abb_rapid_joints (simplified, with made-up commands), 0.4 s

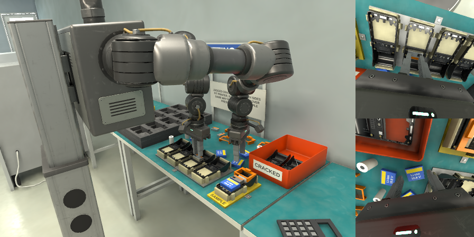R joints 84 11 -115 87 -64 -4 48, 508 -105 51, 0 0 -100, -88 -48 0, 61. L joints 90 -9 -123 105 -58 -8 -152, 369 -11 67, 0 0 -100, -11 99 0, 20. Torso joints 691. Base. Camera -121 -793 553, 44 83 -34, 87 -49 -8
T_ROB_R: MoveAbsJ [84.3,10.7,-115.2,87.1,-63.5,-4.3,48.1], v10, fine, tool0;
T_ROB_R: g_MoveTo 61.2;
T_ROB_L: MoveAbsJ [90.2,-9.3,-122.7,104.9,-58.1,-7.6,-152.0], v10, fine, tool0;
T_ROB_L: g_MoveTo 19.6;
Set_torso [690.8];
Set_base [0.0,0.0,0.0];

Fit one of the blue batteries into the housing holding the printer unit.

T_ROB_L: MoveAbsJ [89.2,-9.6,-123.3,104.0,-57.7,-8.2,-152.6], v20, fine, tool0;
